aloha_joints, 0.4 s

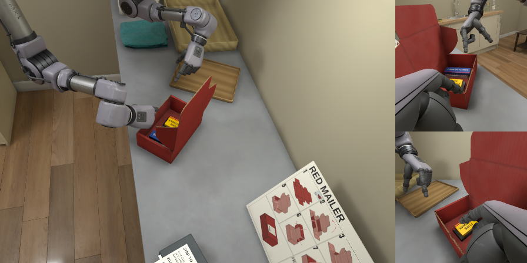R joints 17 4 91 50 -96 -13, 474 -138 147, -45 43 -79, 78 62 -11, 72, tips 15 -12 123, 26 105 125, 5 44 74, -11 40 66, -27 37 60. L joints 19 2 88 46 -102 -36, 464 139 135, -40 -23 -89, -54 84 2, 70, tips 15 12 123, 26 -102 125, 5 -44 74, -11 -40 66, -27 -38 59. Torso joints 678. Base. Camera 891 -690 986, -20 57 -80, 87 48 12
[0.327, 0.030, 1.543, 0.811, -1.778, -0.628, 0.73, 0.015, 0.012, 0.123, 0.026, -0.102, 0.125, 0.005, -0.044, 0.074, -0.011, -0.040, 0.066, -0.027, -0.038, 0.059, 0.297, 0.076, 1.580, 0.874, -1.675, -0.235, 0.75, 0.015, -0.012, 0.123, 0.026, 0.105, 0.125, 0.005, 0.044, 0.074, -0.011, 0.040, 0.066, -0.027, 0.037, 0.060, 0.678, 0.000, 0.000, 0.000]

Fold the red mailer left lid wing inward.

[0.334, 0.101, 1.495, 0.929, -1.694, -0.365, 0.73, 0.015, 0.012, 0.123, 0.026, -0.104, 0.125, 0.005, -0.044, 0.074, -0.011, -0.040, 0.066, -0.027, -0.038, 0.060, 0.310, 0.054, 1.567, 0.835, -1.654, -0.301, 0.74, 0.015, -0.012, 0.123, 0.026, 0.106, 0.124, 0.005, 0.044, 0.074, -0.011, 0.040, 0.066, -0.027, 0.037, 0.060, 0.678, 0.000, 0.000, 0.000]
